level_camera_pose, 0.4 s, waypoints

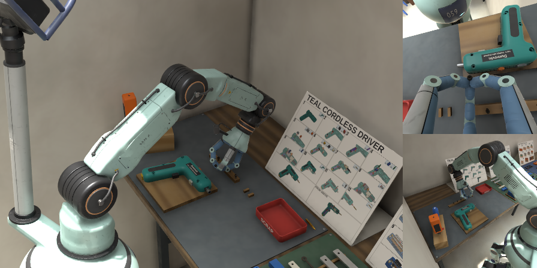R 52 1194 1421, -53 76 -38, 3 46 89, 1, tips 0 -9 132, 8 4 133, -7 4 132. Base. Camera 1263, 0 59 80, 100 0 0
R513799605447576462503546589001t500500500i500500500m500500500 B500500500

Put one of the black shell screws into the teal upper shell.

R510799606437569463486536592000t500502499i498498498m501499499
